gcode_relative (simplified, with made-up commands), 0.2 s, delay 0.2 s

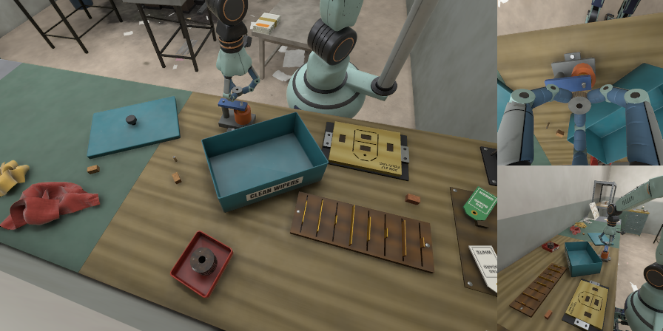R 308 -141 134, 0 0 -100, 34 94 -1, 25, tips 0 -21 132, 17 10 132, -18 10 132. Base. Camera 747 232 619, -42 -35 -84, -56 83 -6

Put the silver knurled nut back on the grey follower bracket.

G91 G1 X-0.5 Y0.6 Z-0.4 A0.0 B0.0 C0.0 S10.2
M100 (middle) -0.8 -1.0 -0.9
